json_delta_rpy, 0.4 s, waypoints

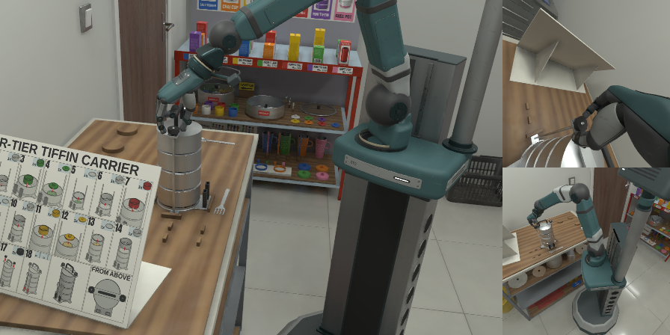R 500 -335 1148, -5 -13 -99, 89 -46 2, 18, tips 15 24 124, 15 70 126, 6 44 73. Base. Camera 1325 459 1620, -74 -51 -45, -59 80 6

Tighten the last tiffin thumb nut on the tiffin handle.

{"arm": {"position": {"x": 0.9, "y": 3.6, "z": -1.0}, "rotation": {"roll": -26.1, "pitch": 13.0, "yaw": 27.5}, "grip": 0.11, "thumb": {"thumb_x": 0.0, "thumb_y": 5.0, "thumb_z": 0.0}, "index": {"index_x": 0.0, "index_y": -6.0, "index_z": 0.0}, "middle": {"middle_x": 0.3, "middle_y": 0.1, "middle_z": 1.7}}}
